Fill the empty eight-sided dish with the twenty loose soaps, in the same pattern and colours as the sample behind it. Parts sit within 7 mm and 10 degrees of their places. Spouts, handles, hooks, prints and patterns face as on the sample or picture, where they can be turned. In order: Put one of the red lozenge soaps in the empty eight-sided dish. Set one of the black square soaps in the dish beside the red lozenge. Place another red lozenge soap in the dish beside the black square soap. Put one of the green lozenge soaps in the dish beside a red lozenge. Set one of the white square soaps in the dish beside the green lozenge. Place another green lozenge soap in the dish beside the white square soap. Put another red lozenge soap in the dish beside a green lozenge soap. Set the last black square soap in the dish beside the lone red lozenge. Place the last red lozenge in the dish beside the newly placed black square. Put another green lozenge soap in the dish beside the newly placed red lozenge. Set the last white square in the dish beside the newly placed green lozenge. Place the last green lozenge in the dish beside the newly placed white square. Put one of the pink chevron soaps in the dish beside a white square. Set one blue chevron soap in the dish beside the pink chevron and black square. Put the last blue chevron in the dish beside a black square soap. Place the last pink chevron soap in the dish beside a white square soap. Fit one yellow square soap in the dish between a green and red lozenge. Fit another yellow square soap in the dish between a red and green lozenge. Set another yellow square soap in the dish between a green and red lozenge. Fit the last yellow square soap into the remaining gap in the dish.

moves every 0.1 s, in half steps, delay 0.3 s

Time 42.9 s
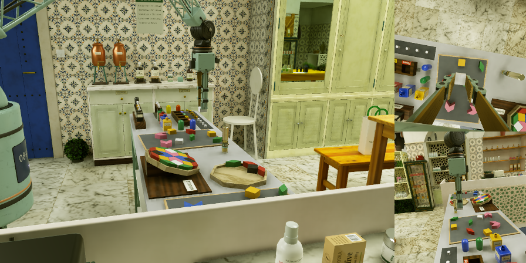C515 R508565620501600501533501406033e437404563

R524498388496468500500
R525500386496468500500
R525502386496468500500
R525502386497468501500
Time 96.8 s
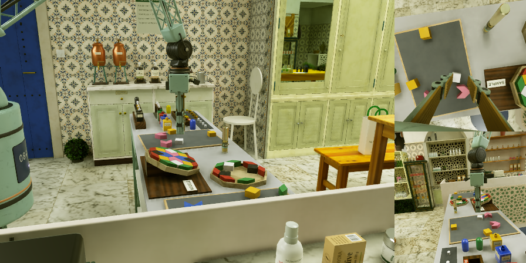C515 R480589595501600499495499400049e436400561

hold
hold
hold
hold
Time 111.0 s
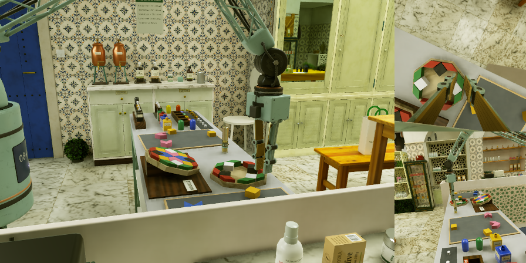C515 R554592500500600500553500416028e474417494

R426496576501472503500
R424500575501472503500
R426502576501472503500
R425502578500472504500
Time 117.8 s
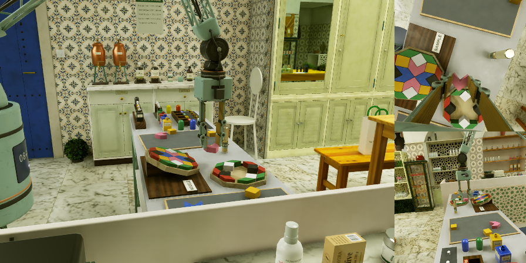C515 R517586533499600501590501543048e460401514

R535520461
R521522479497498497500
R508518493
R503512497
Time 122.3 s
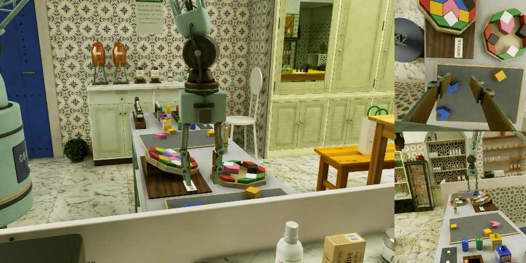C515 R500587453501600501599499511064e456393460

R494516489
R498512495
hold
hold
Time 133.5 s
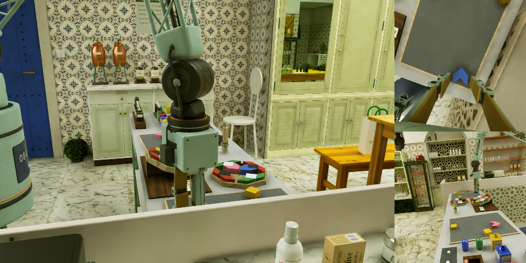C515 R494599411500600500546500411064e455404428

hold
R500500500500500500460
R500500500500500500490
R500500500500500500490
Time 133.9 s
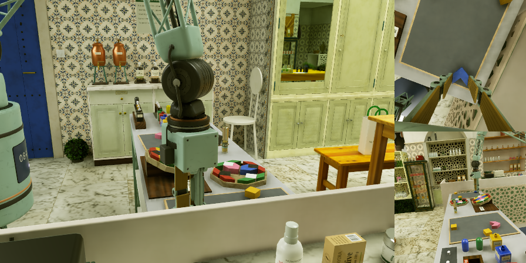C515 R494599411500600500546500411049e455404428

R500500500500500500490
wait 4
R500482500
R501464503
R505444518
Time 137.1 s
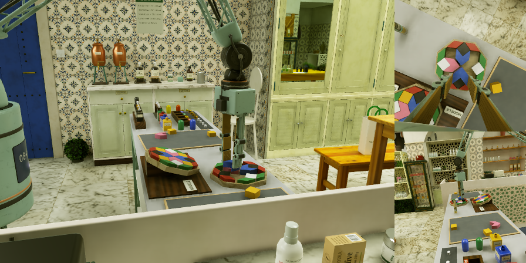C515 R529591503500600500550500414048e467407496

hold
hold
hold
R497502501
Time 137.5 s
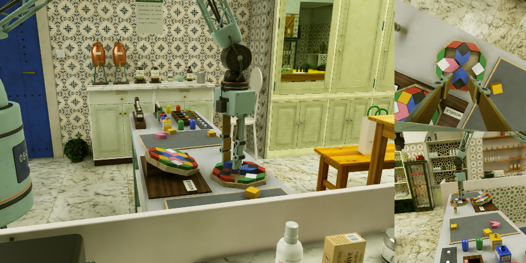C515 R529592503500600500551500414048e467407496

R494506499
R496510500
R498514499
R496520498
R495522498
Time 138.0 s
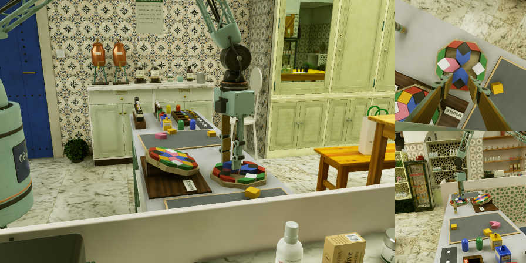C515 R528592503500600500551500414048e468407496

R496520498
R496518498
R497514501
R499508502
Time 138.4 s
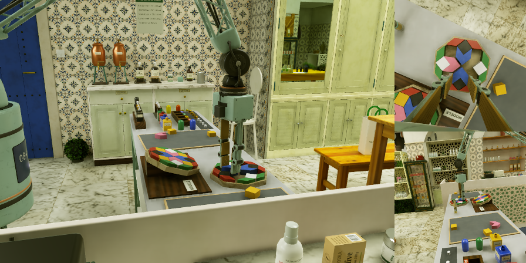C515 R528597503500600500551500414048e470410496

R500504500
R500504500500500500510
R500502500500500500505
hold
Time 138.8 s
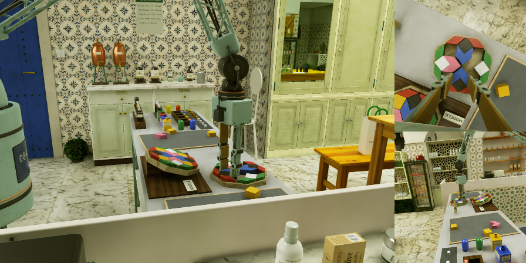C515 R527599503500600500551500414048e470411496

hold
hold
hold
hold
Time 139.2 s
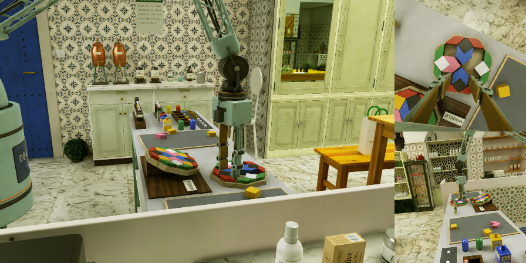C515 R527599503500600500551500414054e471412496

hold
R500484500
R497464503
R486446520500502500500
R477442542500504500510
R460454568500506500500
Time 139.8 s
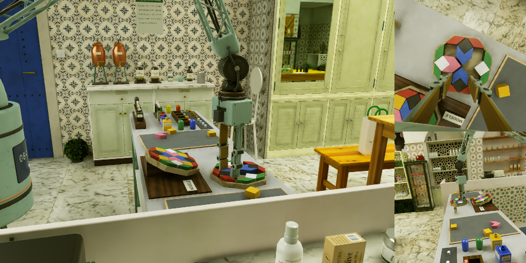C515 R527597503500600500551500414054e469409496

R449476584499508502500
R444494595499508502500
R445500598501508503500
R442500599502508501500
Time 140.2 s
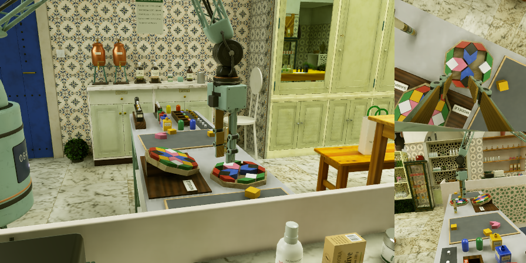C515 R521587513501600500547499412063e461400505

R442502599502508501500
R442500599503508503500
R444500595503508503500
R444500595503508503500
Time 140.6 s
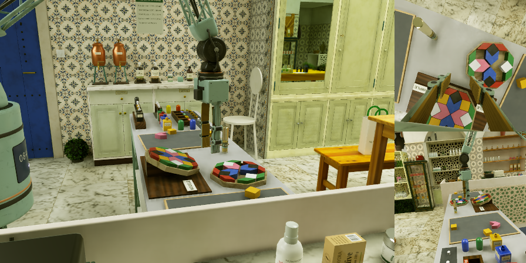C515 R509587534501600499542498409064e455397521

R443500597502508501500
R445500598502510501500
R445500598504510502500
R443500597504508502500
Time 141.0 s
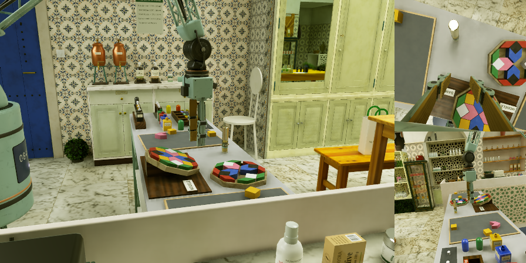C515 R497587554501600499536499407064e448396535

R443500597504508502500
R443500597503508503500
R445500598503508503500
R445500598504508502500
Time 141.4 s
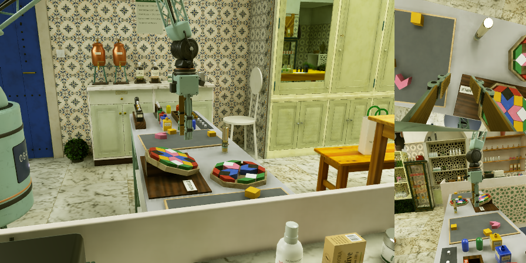C515 R485587575501600499530499405064e439396550

R443500597502508501500
R441500596502508501500
R444502595504508502500
R451506583504508502500
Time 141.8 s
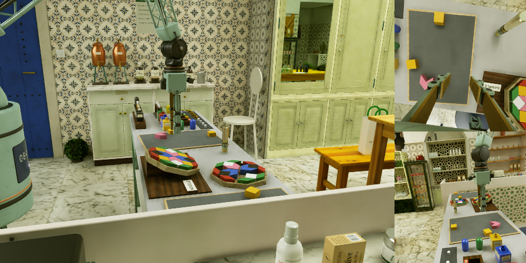C515 R473587596501600499524499403064e430397564

R460512568504506502500
R472518547
R486520526504502502500
R495516511
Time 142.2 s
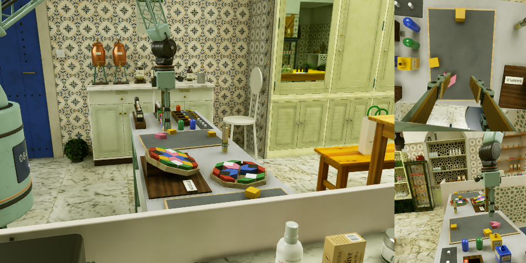C515 R461587614501600499518498402064e421399575

R498512504
hold
hold
hold
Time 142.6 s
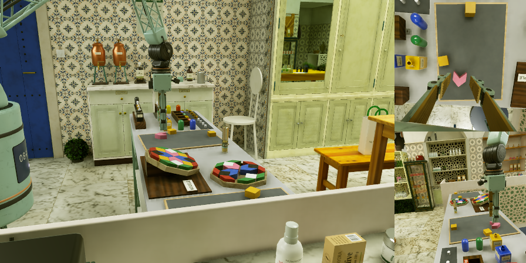C515 R459591620501600499516499401064e421402579

R500516500
R500532500
R500538500
R500530500
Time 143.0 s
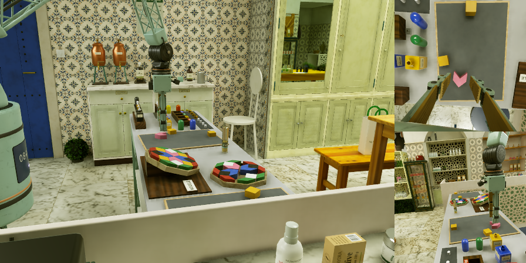C515 R458591620500600500516500401064e422403579

R500518500
hold
R500500500
R500500500500500500460
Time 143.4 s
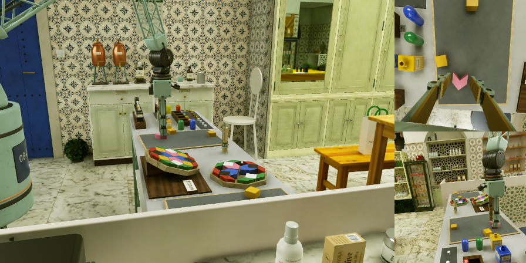C515 R458598620500600500516500401064e424408581

R500500500500500500460
R500498500500500500460
R500500500500500500460
R500500500500500500490
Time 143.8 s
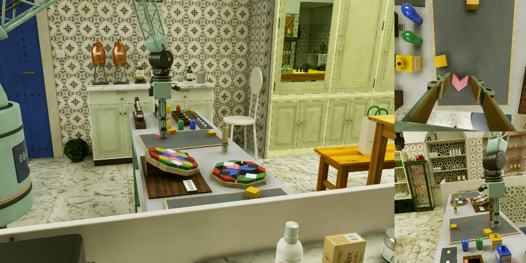C515 R458599620500600500516500401062e424408581

R500500500500500500490
R500500500500500500490
hold
hold
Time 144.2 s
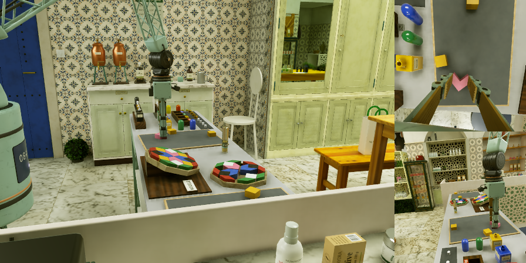C515 R458599620500600500516500401048e424408581

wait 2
R500484500
R501464498
R509444484500504500500
R524438467499510502500
R543454440499518502500
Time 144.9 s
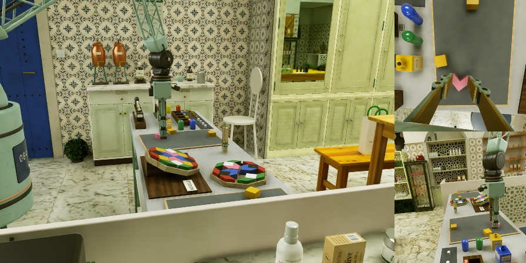C515 R459597620500600500516500401048e423405580

R558478421499524502500
R564498408499526502500
R565500404498526499500
R565500406498526499500
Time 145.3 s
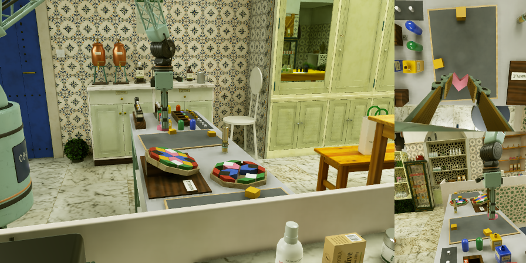C515 R465586611500600501507501400048e426398569

R564500408496526498500
R564500408496526498500
R566500409496526498500
R566500407496526498500
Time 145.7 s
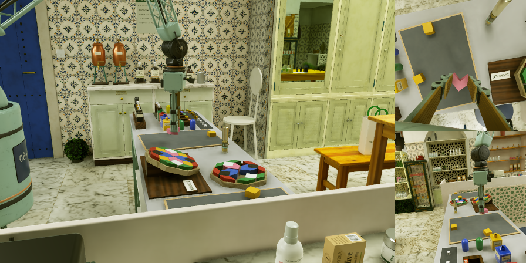C515 R478586591499600501488501401048e437397555

R566500407498528499500
R565500406499528497500
R565500406497526497500
R564500408496526498500
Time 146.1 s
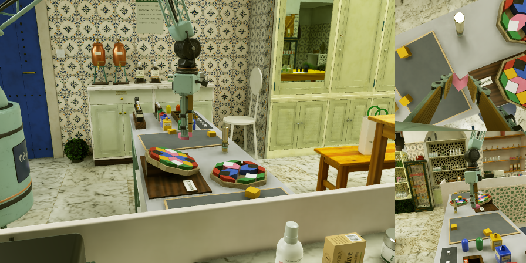C515 R492586571499600501469500405048e446397541

R564500408496526498500
R565502406496526498500
R565502406496526498500
R566500407496526498500
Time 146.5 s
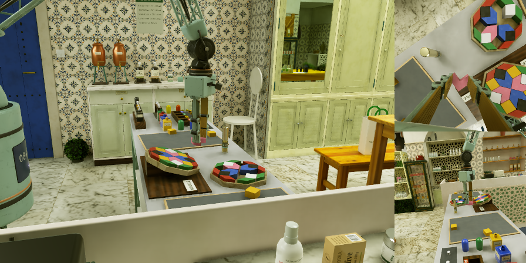C515 R506586552499600501450500413048e454399527

R566500409497526497500
R564500408499526497500
R565500406499528497500
R565500406498526499500
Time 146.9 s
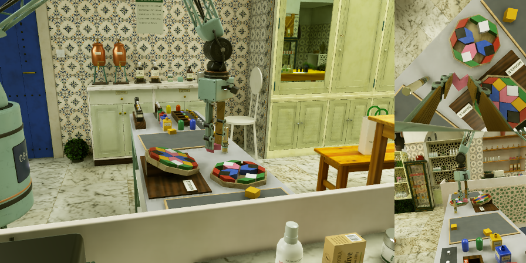C515 R520586532499600501435500424048e461402513

R565502411497526497500
R557508423497522497500
R546514437497518497500
R530520459497512497500
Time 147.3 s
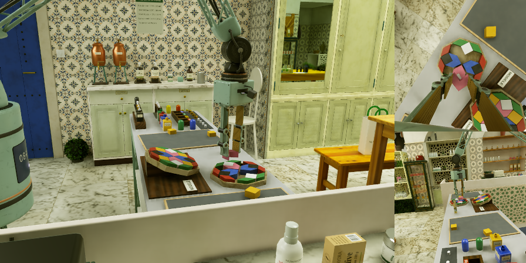C515 R533586512498600501421500438048e467406499

R517522477497508497500
R509518491
R503510497498500499500
R500502500
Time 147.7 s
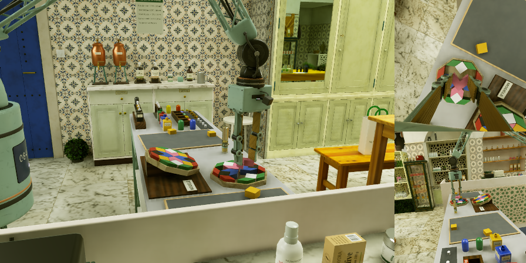C515 R541589500499600501414500449048e471412493

R499502502
hold
hold
hold
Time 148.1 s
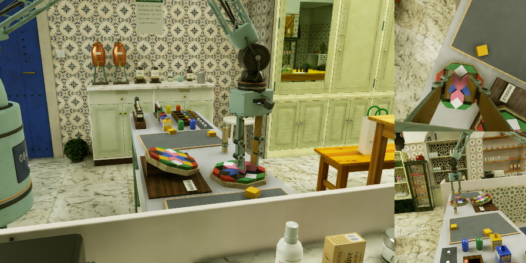C515 R542591499500600500414500449048e472413493

R500508500
R501518498
R503524497
R504524495
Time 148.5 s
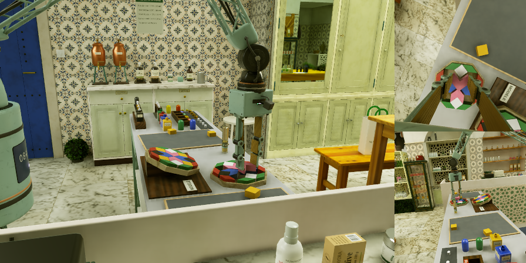C515 R542592500500600500414500449048e472413493

R502522496
R499520497
R498512499
R500508500
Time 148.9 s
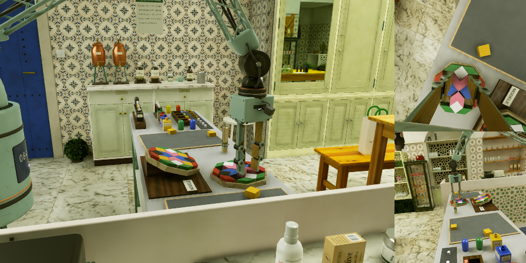C515 R543597499499600500414500449048e474417493

R500504500
R500504500500500500510
R500504500500500500505
hold
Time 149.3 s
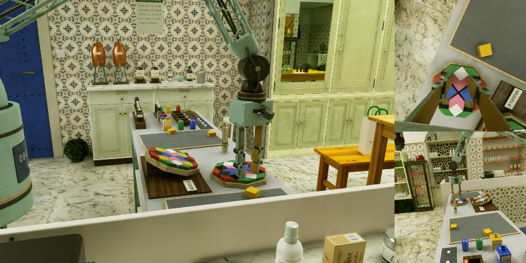C515 R543599499500600500414500449048e475418493

hold
hold
hold
R500482500
R499464497
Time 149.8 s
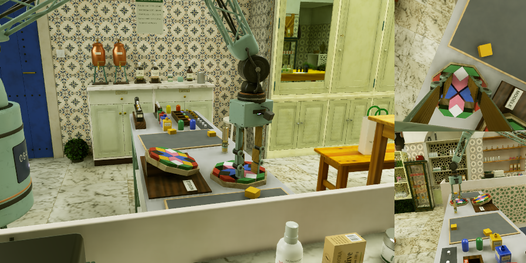C515 R543600499500600500414500449054e475418493

R499448484500494500500
R500446467500488500495
R500458447500482500500
R499472434500478500500
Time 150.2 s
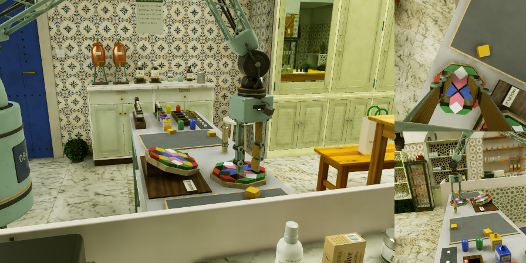C515 R542593497500600500415500448054e472414492

R497492424501474503500
R498498422499474502500
R497506424499474502500
R497510428497476501500
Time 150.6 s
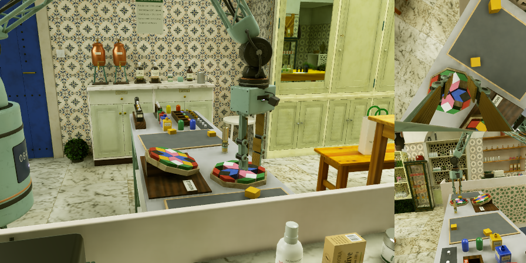C515 R542587484501600500424501435049e470409483

R498516446498482499500
R499520469498490499500
R499518487
R500512496
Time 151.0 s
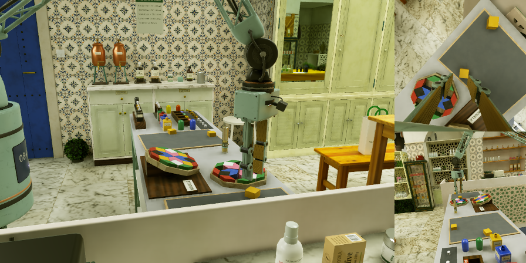C515 R542589470500600501436501423049e470410473

R500504500
R500502500
R500502500500500500500
hold
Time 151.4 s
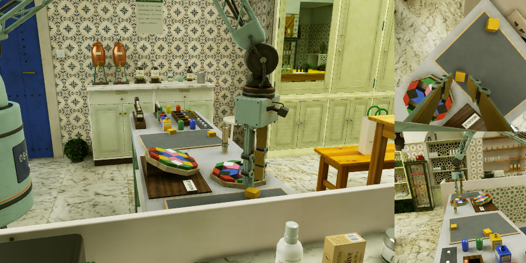C515 R542591468500600500437500422049e471412472

hold
R500514500
R500530500
R502536501
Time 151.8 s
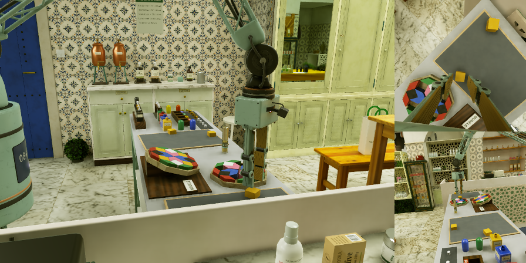C515 R542592468500600500437500422049e471412472

R500526500
R500514500
R500506500
hold
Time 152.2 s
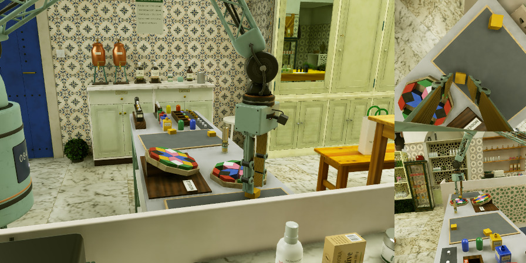C515 R542598468500600500437500422049e474416472

R500500500500498500460
R500500500500498500460
R500500500500500500460
R500500500500500500465
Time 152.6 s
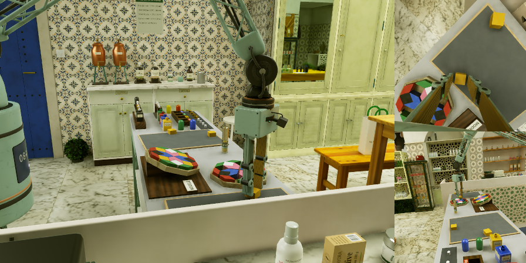C515 R542598468500600500438500422047e474417472

hold
hold
hold
hold
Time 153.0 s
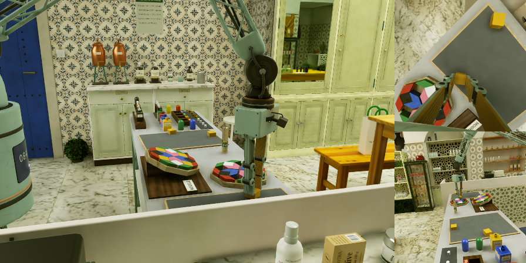C515 R542598468500600500438500421033e474417472

R500484500
R501464503500502500500
R500444520500504500500
R499440541499508502500
R498458567499512502500
R499482585499516502500
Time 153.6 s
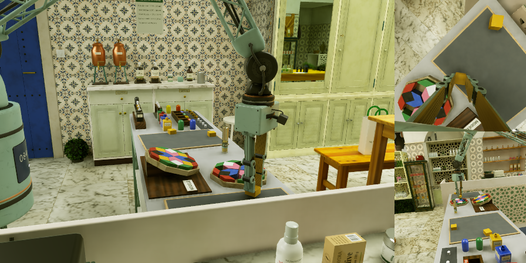C515 R542593469501600500437501422033e472412473

R499500594499518502500
R498500596502518501500
R498500596503516499500
R499500594503516499500
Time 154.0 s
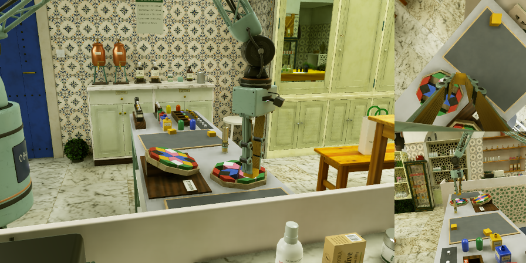C515 R542586483500600499430499429033e469408485

R499500594503518499500
R498502591502518501500
R499506585502516501500
R498510576503514499500
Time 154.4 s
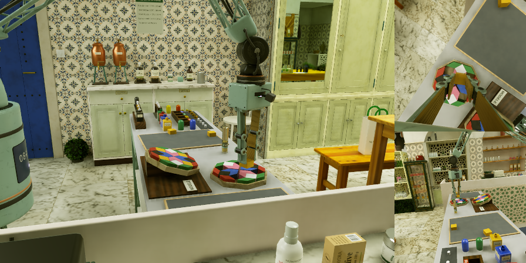C515 R541586504500600499421499438033e469409498

R498518552503510499500
R499520530
R501518513
R500510504503502499500
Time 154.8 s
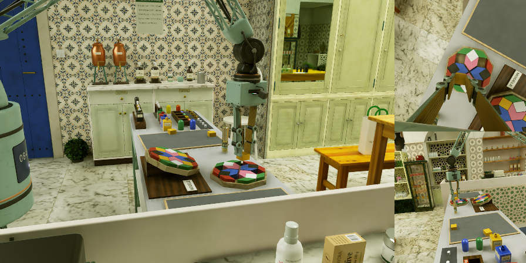C515 R541588521500600499415499448033e469412508

R500504500
hold
hold
hold
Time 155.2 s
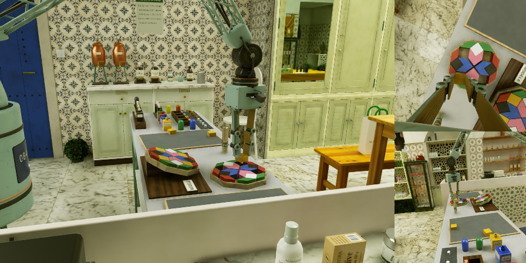C515 R541591524500600500414500450033e470413509

R500510500
R500520500
R500524500500498500500
R500520500
R500518500
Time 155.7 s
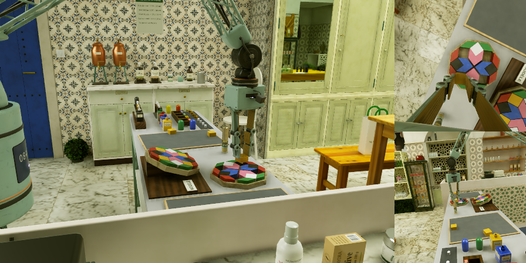C515 R541592523500600500414500450033e470415509

R500514500
R500508500
R500502500500500500510
R500502500500500500505
